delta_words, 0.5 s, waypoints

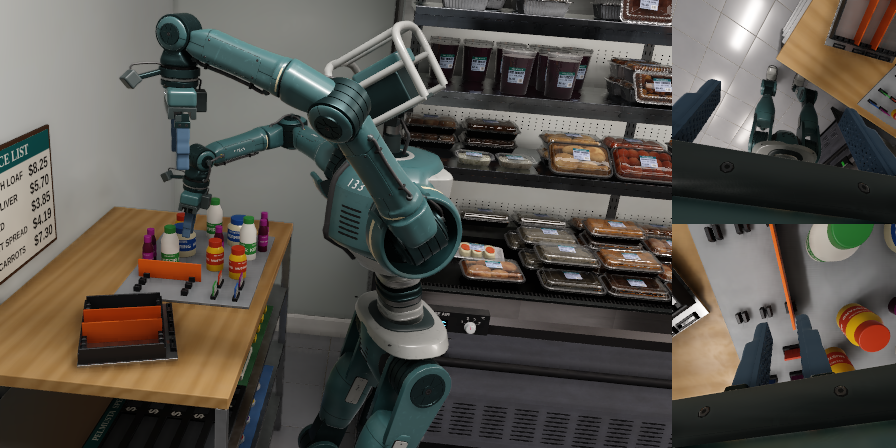R -347 692 1731, -15 99 1, 6 0 100, 24. L -253 330 1192, 0 100 0, -28 0 96, 110. Base. Camera 850, 3 35 94, 100 -7 0

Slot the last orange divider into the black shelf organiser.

R left 19 down 94 away 5 tipaway 0 L right 0 B500500500
